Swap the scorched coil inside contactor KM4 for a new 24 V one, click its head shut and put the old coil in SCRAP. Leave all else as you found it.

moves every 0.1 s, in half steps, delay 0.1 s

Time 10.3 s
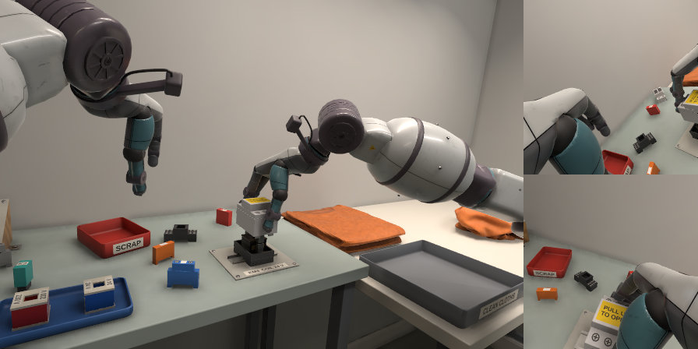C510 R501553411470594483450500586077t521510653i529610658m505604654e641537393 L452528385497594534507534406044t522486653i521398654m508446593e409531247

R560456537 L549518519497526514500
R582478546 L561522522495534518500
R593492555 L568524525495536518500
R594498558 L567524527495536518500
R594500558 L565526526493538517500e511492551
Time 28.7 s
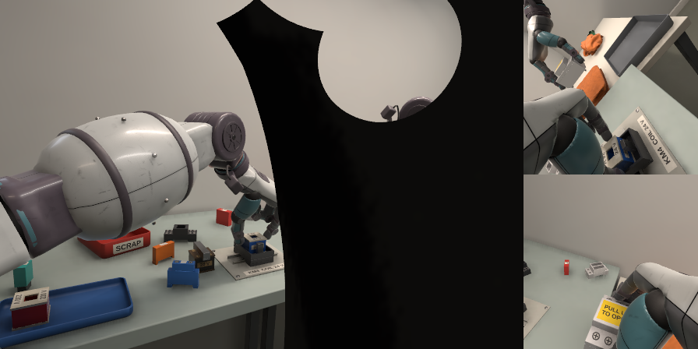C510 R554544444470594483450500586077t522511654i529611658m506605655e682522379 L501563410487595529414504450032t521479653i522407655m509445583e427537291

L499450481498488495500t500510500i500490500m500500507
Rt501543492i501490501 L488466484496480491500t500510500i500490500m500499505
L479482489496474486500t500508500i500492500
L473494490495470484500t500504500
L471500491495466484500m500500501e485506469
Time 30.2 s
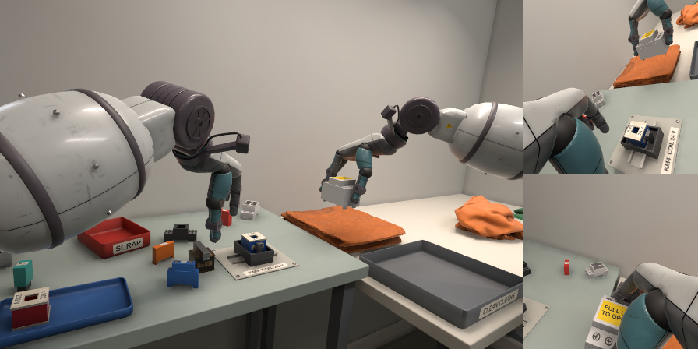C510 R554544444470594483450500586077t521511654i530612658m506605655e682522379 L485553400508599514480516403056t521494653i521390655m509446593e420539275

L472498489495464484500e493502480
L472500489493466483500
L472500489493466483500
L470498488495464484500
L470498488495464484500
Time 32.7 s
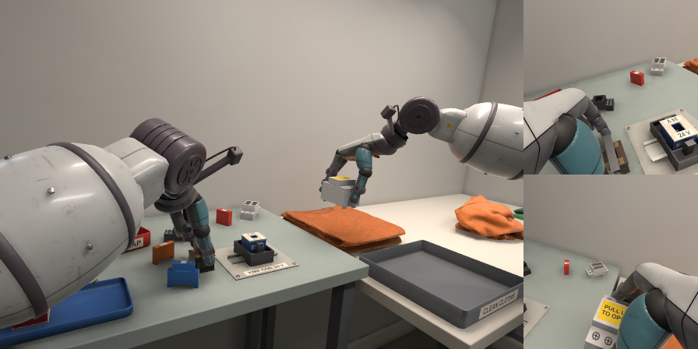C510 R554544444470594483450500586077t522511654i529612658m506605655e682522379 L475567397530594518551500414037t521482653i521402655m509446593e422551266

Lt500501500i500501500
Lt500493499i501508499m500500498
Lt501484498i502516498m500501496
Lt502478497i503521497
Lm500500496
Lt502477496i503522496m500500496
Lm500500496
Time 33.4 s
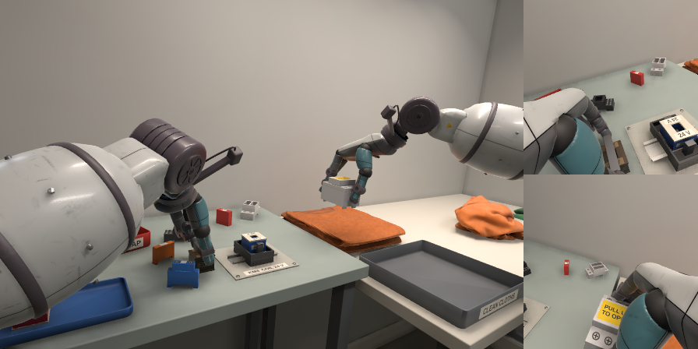C510 R554544444470594483450500586077t522511654i529612658m506605655e682522379 L475567397530594518551500414033t522480653i522405655m509446588e422551266

L500496500m500500496
L500480500
L502458501m500500496
L514440508
L533436515e505472546
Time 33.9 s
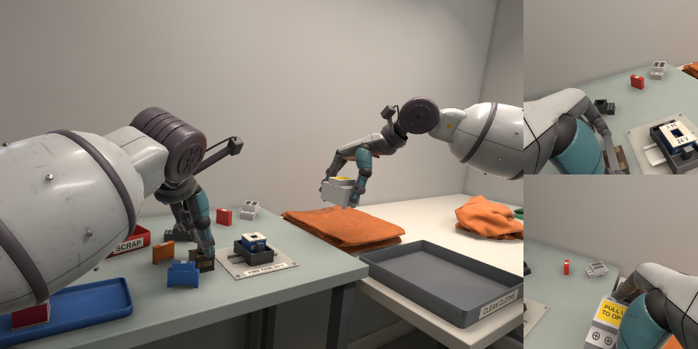C510 R554544444470594483450500586077t522511654i529612658m506605655e682522379 L475563397530594518552500414033t521479653i521405655m509446582e421550267

L563454532m500499498e520480568
L585478544e536494581
L598498551500502500500e549506586
L591504547e548508576
L566514533
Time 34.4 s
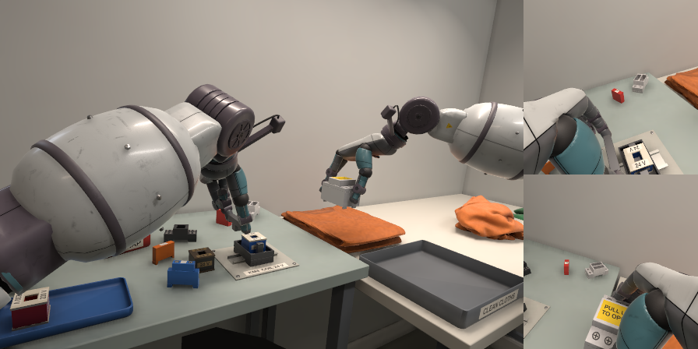C510 R554544444470594483450500586077t522511654i529612658m506605655e682522379 L493554407530594518551500414033t521479653i521405655m509445579e428547284

L540522519500500500500
Rt502543492 L517516507
hold
hold
hold
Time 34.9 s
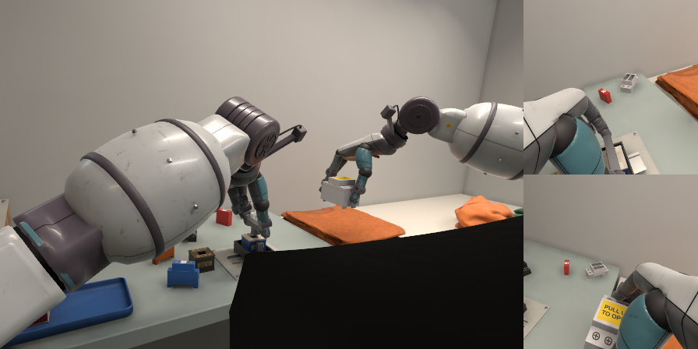C510 R554544444470594483450500586077t522511654i529612658m506605655e682522379 L501558411530594518551500414034t522479653i521405655m509445579e434549291

hold
L497500501501500498500
L495502502502498496500
L496506500
L500508500
L500508500
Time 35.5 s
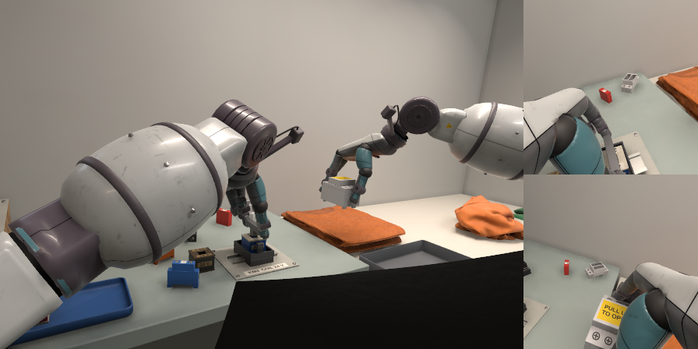C510 R554544444470594483450500586077t522511654i529612658m506605655e682522379 L500558411532593519552500414034t522479653i521405655m509445579e434550290

L500506500
L500506500
L500508500
L500510500
L500508500
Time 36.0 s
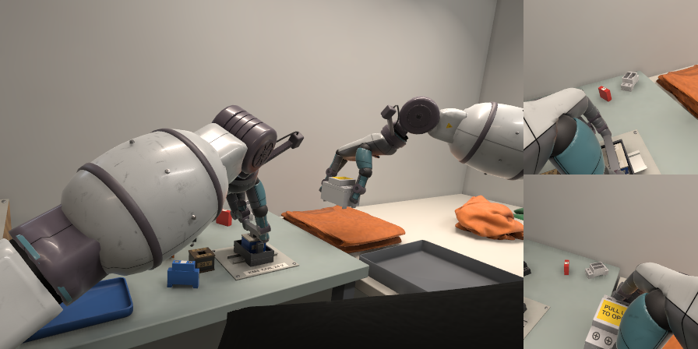C510 R554544444470594483450500586077t522511654i529612658m506605655e682522379 L500561411532593519552500414033t522479653i521405655m509445579e434552290

L500510500
L500510500
L501508498
hold
L500502500
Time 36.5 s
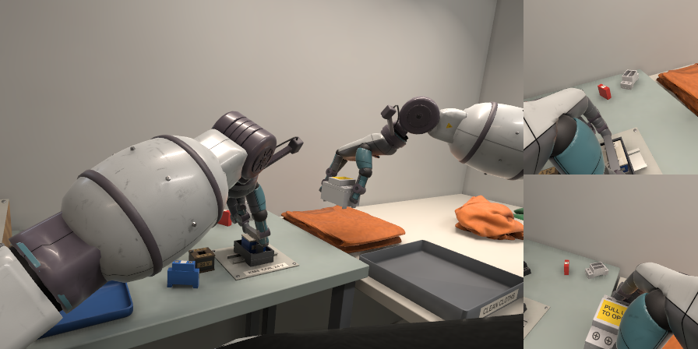C510 R554544444470594483450500586077t522511654i529612658m506605655e682522379 L500563411532593519552500414033t522479653i521405655m509445579e434553289

hold
L500502500
hold
Lt501484498i502517498m500499500
Lt500494500i500506500
L500500500t500501500i500499500m500501500
Lm500501500
hold
Rt501543492i501490501 Lt500501500i500499500
Lt500503500i500497500
L496492498t500505500i500495500m500500504
L491480495t500503500m500500507
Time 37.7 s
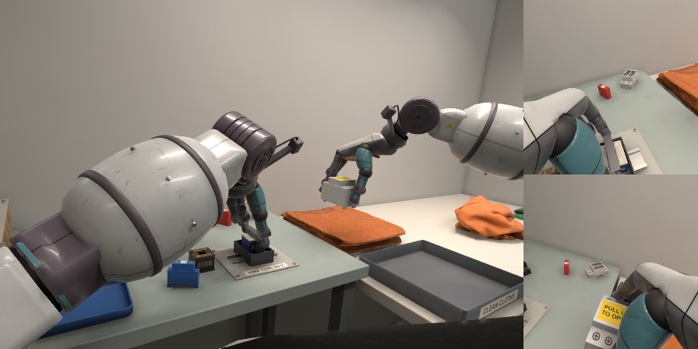C510 R554544444470594483450500586077t521511654i529612658m506605655e682522379 L500563411532593519552500414037t522482653i521402655m509445579e434553289

L483460489i500499500m500500507e484476496
R497498496 L471450482m500500508e476468489
R478498486 L451456473m500500507
R453498470 L431476463499502502500
R424498455 L417496455
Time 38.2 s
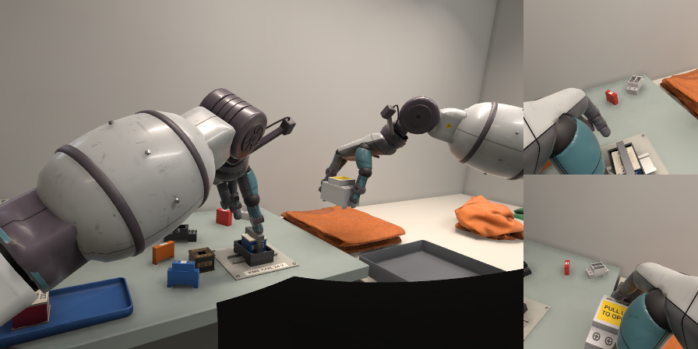C510 R553544443470594483450500586077t521511654i530612658m506605655e682522379 L494554408531593519552500414043t522486653i521399655m509446591e430548286

R407498445 L411504454e455490423
R398498440e430518537 L421510457498502499500
R397498438 L433506464499502502500
R399496439 L451504473
R399500439t503543492i500490501 L467504482
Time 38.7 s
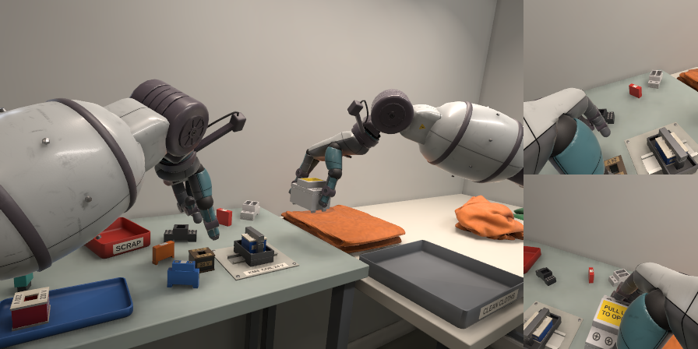C510 R530544429470594483450500586077t521511654i530612658m506605655e666527387 L474554397531593518550500414043t522486653i521399655m509446592e420545269

R398500440 L482502490
R403504441
R419522452 L500500500
R440542463
R468556480
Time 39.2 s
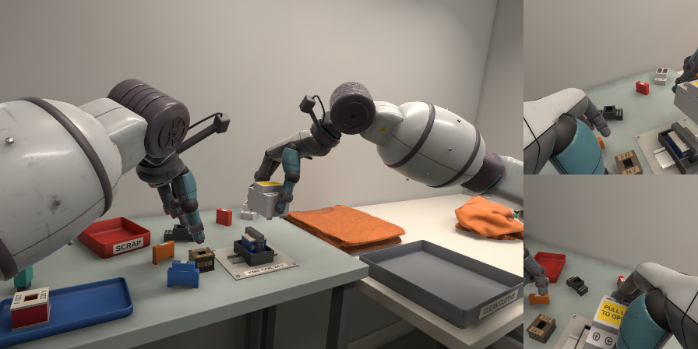C510 R505545414470594483450500586077t521511654i530612658m506605655e644533394 L469555394530594518550500414043t522486653i521399655m509446592e418545264

R489556492
R498548499
R500540500
R500522500t504543492i499490501
hold
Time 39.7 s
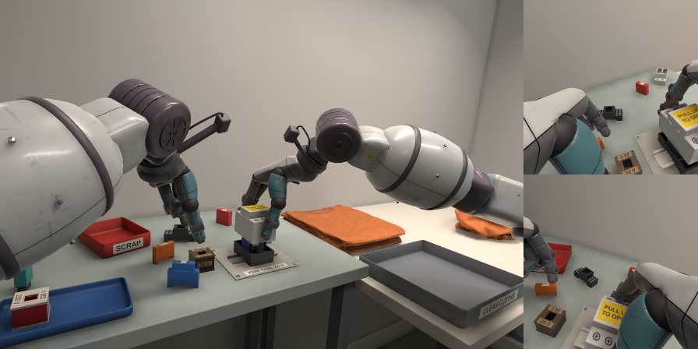C510 R501558412470594483450500586077t521511654i530612658m506605655e642539392 L470555394530594518550500414043t522486653i521399655m509446592e418545264

hold
hold
R500500500501500498500
R500502500500500496500
R500504500
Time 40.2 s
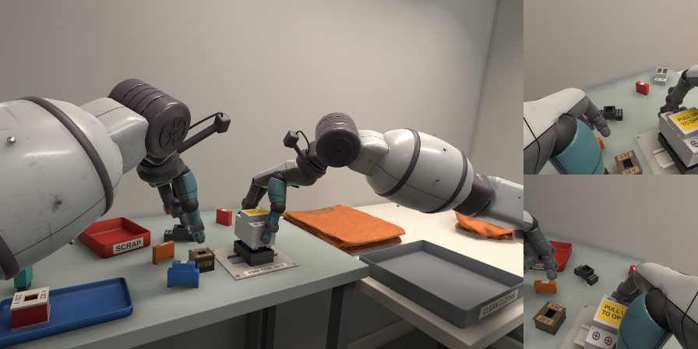C510 R501560412471594483450500586077t522511654i529612658m506605655e642540392 L470555394530594518550500414043t522486653i521399655m509446592e418545264

R500506500
R500508500
R500510500
R500512500
R500516500
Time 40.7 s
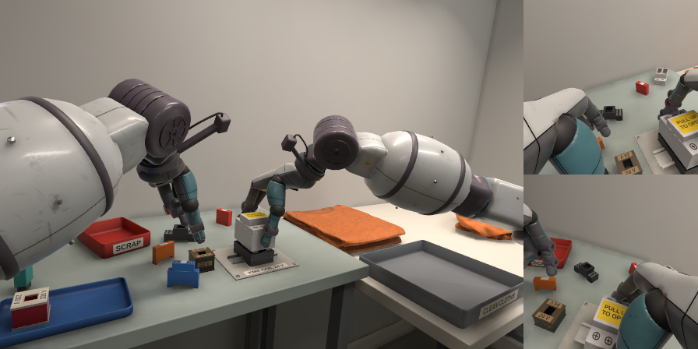C510 R501562412472594483450501586077t522511654i529612658m506605655e641540392 L470555394530594518550500414043t522486653i521399655m509446592e418545264

R500520500
R500526500
R500528500
R498530499
Ri500483501m500484497
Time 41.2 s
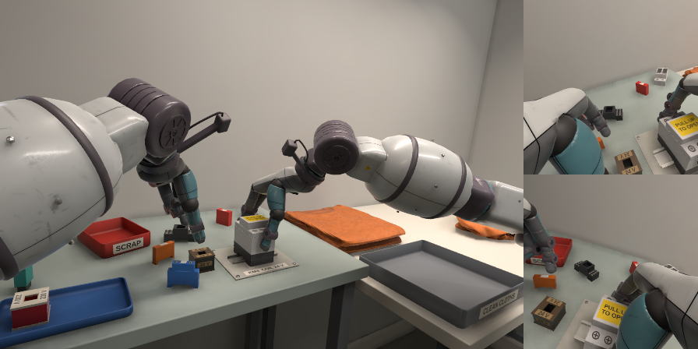C510 R501564412471594483449500586077t522511654i529612658m506605655e642541391 L470554394530594518550501414043t522486653i521399655m509446592e418545264

hold
R498526499
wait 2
R501518498
R501510498
R501500498
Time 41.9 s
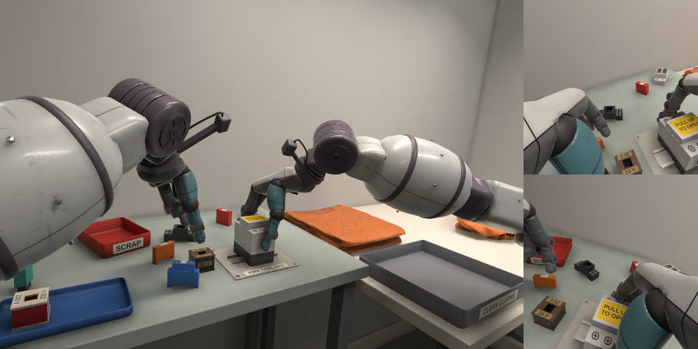C510 R501564412471594482449501586077t523510653i530611658m506604655e642541391 L470555394530594518550501414043t522486653i521399655m509446592e418545264

R501494498
R501492498
hold
hold
R501496498t501523498i500492501m500492499 L508520502t499496500i500503500
Rt501500500i500501500m500499500 L514542508t499495500i500505500
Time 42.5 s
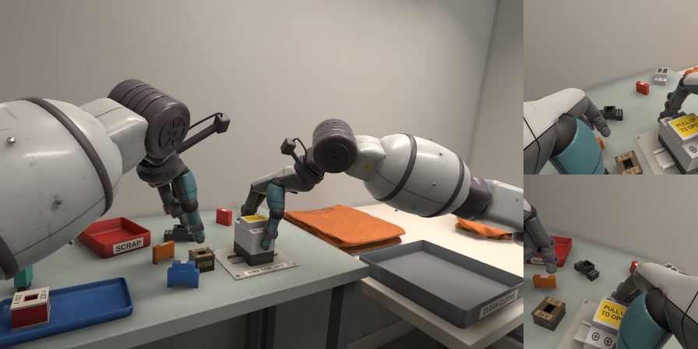C510 R501563412472594482449501586077t522510654i529611658m506604655e642541392 L470555394530594518550500414043t522486653i521399655m509446592e418545264

Rt500499500m500501500 L519560510t500495500i500505500
L519558510t500496500i500505500
Rt500500499i500501500m500501500 L518550510500500500500t500496500i500506500e511520501
Rt500499500 L512540507t500496500i501506500
R504490502t500496500i500501500m500504500 L506520506t501496500i501506500
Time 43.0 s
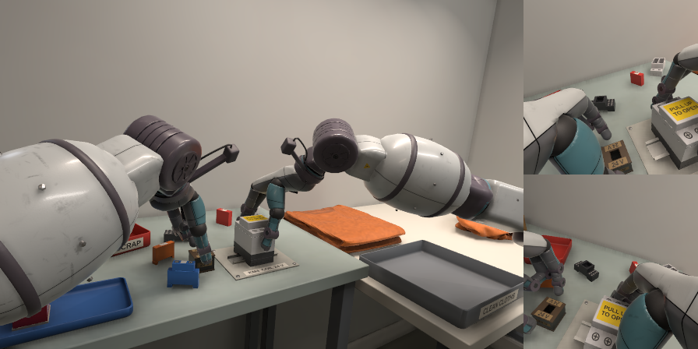C510 R501563412472594483450501586081t522508653i529613658m506607655e642541392 L474567396530594517550500413032t521479653i521407655m509446592e421551265

R507478504t500491500i500510498m500512499 Lt501496500i501506500
R514454508t500488499i500514496m500515499 L501500498t500496500i500506500
R521436511t500488500i500512497m500513500 Lt500496500i501506500
R536420517i500509497 Lt500496500i500501500
R553418524m500502500 L500500500t500495500
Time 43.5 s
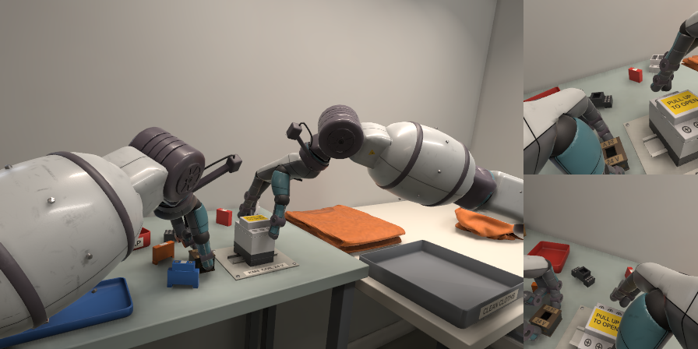C510 R503555413471594483450500586107t522494653i529622656m506622655e643537393 L475570397530594518550500413022t522473653i523416655m509446592e422553265

R571426532 Lt500493499i501508498m500500499
R583442536i501505499 Lt501487497i503517496m500500496
R580458532 Lt502481495i504523493
R567466527 Li503521494m500500496
R550476520 Lt502479495i503521494m500500496
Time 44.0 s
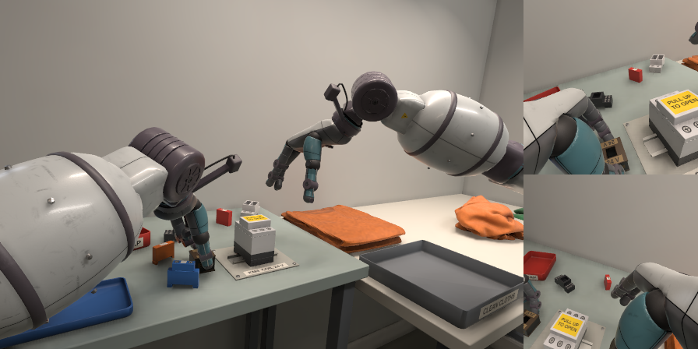C510 R521538421471594483450500586114t522491653i530628654m506624655e657527391 L475570397530594518550500413018t522471653i524418655m509446589e422553265

R534482514i500501500 Lm500500496
R517492507 Lm500500496
R505498503
Li502521494m500500496
hold
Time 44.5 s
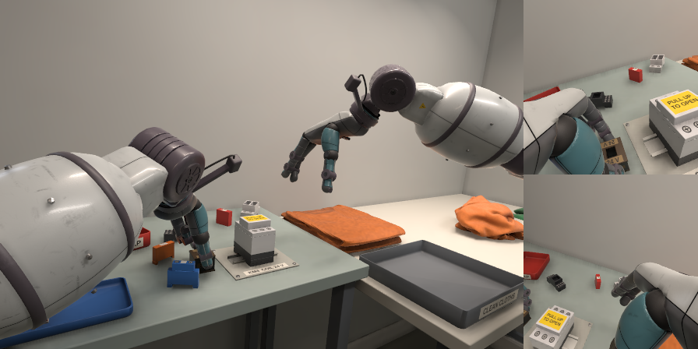C510 R528534424472594483450501586115t522491653i530630653m506624655e663524389 L475570397530594518550500413018t521470653i524418655m509445583e422553265

L500496500
L500476500m500499498
L500452500
L495426502
Ri500499500 L485414506
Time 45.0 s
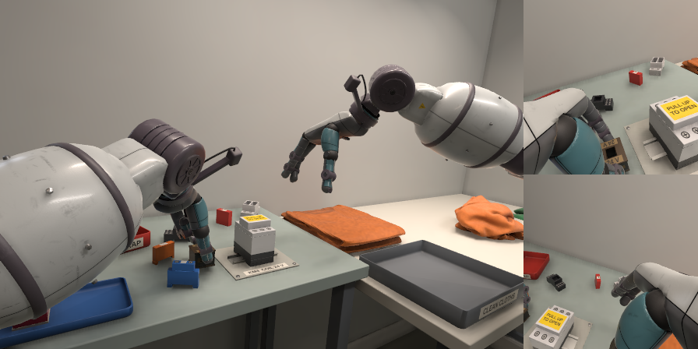C510 R528534424472594483450501586115t522491653i530630654m506624655e663524389 L475566397530594518550500413018t521471653i523418655m509445579e421551266

L465426515e488456518
Ri500498501 L441448525e487460511
L417472535e490472506
Ri500497501 L406490540e494482503
L402500543e495484504
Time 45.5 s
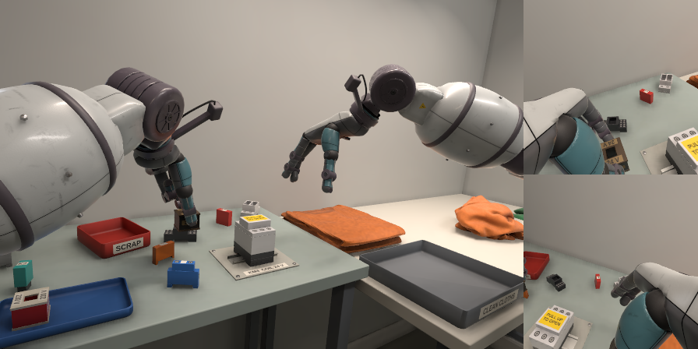C510 R529534424472594483450501586114t522491653i530628654m506624655e663524389 L463550402530594518550500413019t521471653i523418655m509444579e419542270

Ri500497500 L400500542e496484507
L400500542e498486512
L402500543e501484519
L402500543
L407500541
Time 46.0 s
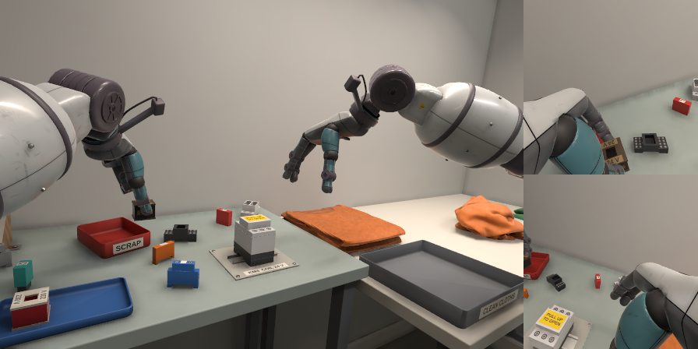C510 R528534424472594483450501586112t522491653i530624655m506624655e663524389 L440550412531594517550499413019t521471653i523418655m509444579e418538273

L420508534
L437514528
L461522518
L485528508
L496522503
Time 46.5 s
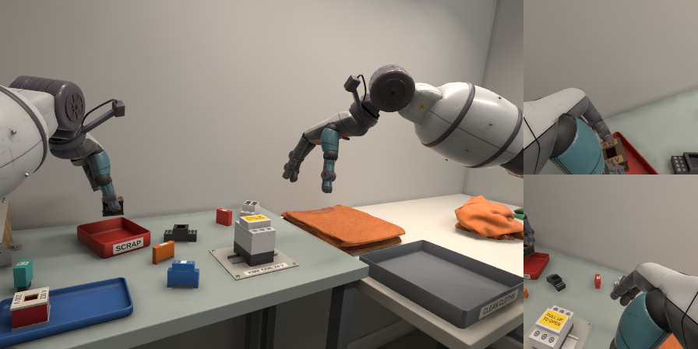C510 R528534424472594483450501586112t522491653i530624655m506624655e663524389 L420552420531594517550500413018t521470653i523418655m509444579e420535278

hold
hold
hold
L505524496
L508548493
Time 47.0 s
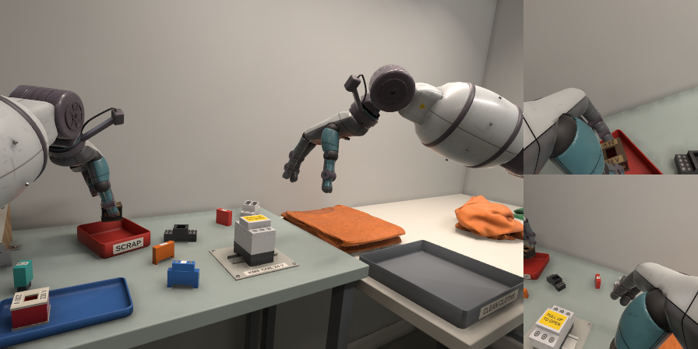C510 R528534424472594483450501586112t522491653i530624655m506624655e663524389 L419556421530594518550500414018t521470653i523418655m509444579e420537278

R500500500 L507560495e501522485
L503552499
L500540500
L503528499
L500510500t503479495
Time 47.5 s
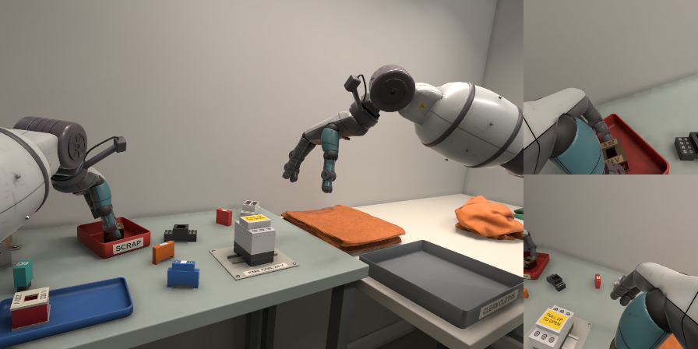C510 R528534424472594483450501586112t522491653i530624655m506624655e663524389 L420569420530594518550500414019t521470653i523418655m509444579e421542275

hold
L500502500
hold
Lt502484497i502516496
Lt501495499i501505499
L500500500t500501500i500499500
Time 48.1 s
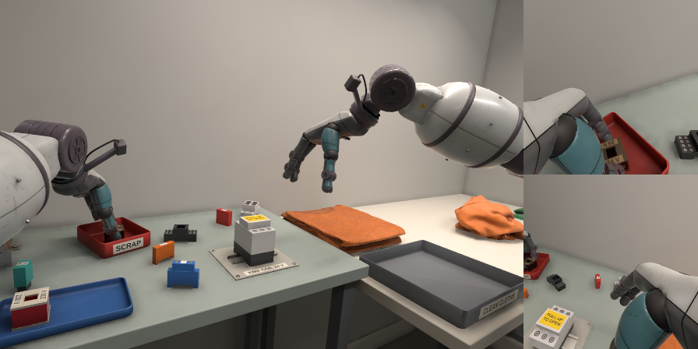C510 R529534424472594483450501586112t522491653i530624655m506624655e663524389 L420569420530594518550500414019t522471653i523418655m509444579e421543275

hold
Li500499500
Lt500500499
L500498500t500502500i500497500
L500488500t500506500i499491500m500501504
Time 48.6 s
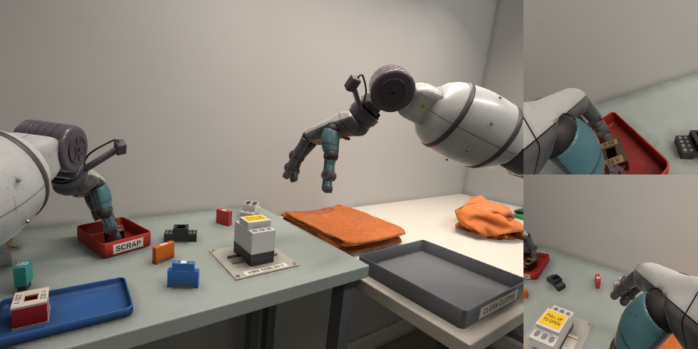C510 R529534424472594483450501586112t522491653i530624655m506624655e663524389 L420569420530594518550500414022t522473653i523416655m509444579e421543275

L500474500t500510500i499489499m500501508
L500448500t500510500i499489500m500502509
L502426496t500510500i499490500m500500508
L509406487t500508500i500491500m500500506
L517402473t500504500e481458492
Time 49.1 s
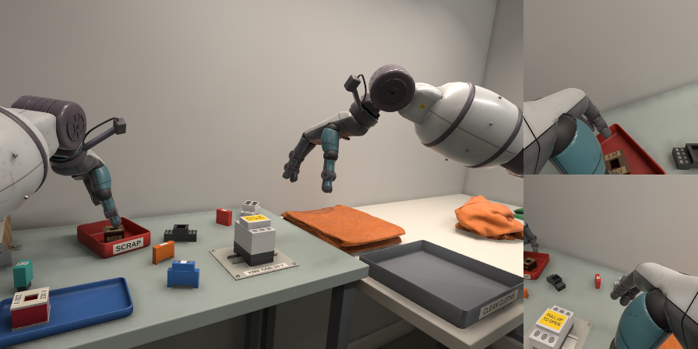C510 R528534424472594483450501586112t522491653i530624655m506624655e663524389 L420558420530594518550500414043t522486653i521400655m509446590e420539276

L520410463t500501500i500497500e479462484
L522428460e481472481
L518452467
L514464478
L506482489
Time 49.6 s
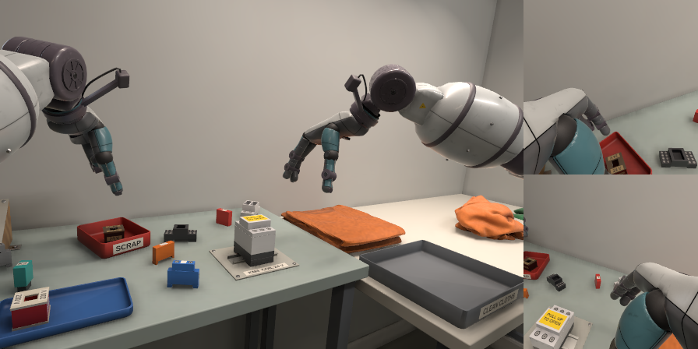C510 R529534424472594483450501586112t522491653i530624655m506624655e663524389 L425539411530594518550501414047t522489653i521396655m509446592e416532272

hold
L500500500
hold
hold
hold
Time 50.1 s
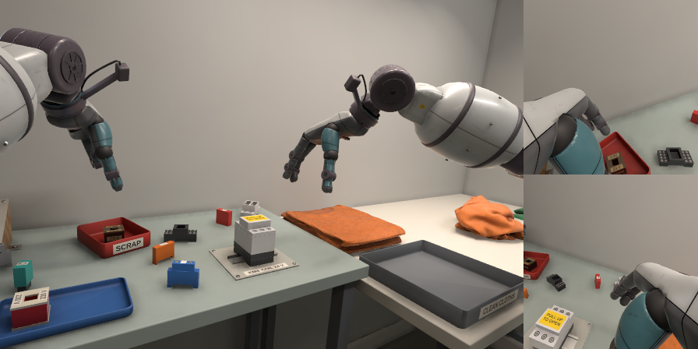C510 R528534424472594483450501586112t522491653i530624655m506624655e663524389 L426537410530594518550500414047t522489653i521396655m509446592e415531272

hold
hold
hold
hold
hold
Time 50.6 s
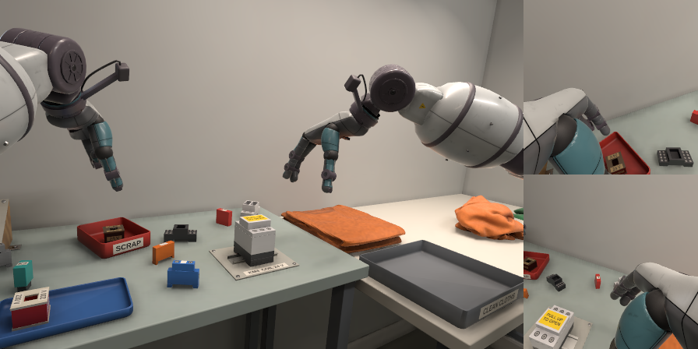C510 R528534424472594483450501586112t522491653i530624655m506624655e663524389 L426537410530594518550500414047t522489653i521396655m509446592e415531272

done
